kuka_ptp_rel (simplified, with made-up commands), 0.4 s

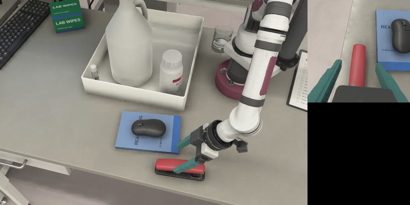R joints -37 37 107 -62 50 107, 405 146 98, 37 -36 -86, -71 -70 0, 64. Camera 682 401 826, -36 -49 -79, -81 59 0

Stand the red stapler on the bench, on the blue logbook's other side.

PTP_REL {A1 0.37, A2 6.11, A3 -0.38, A4 -4.13, A5 -4.40, A6 7.95}
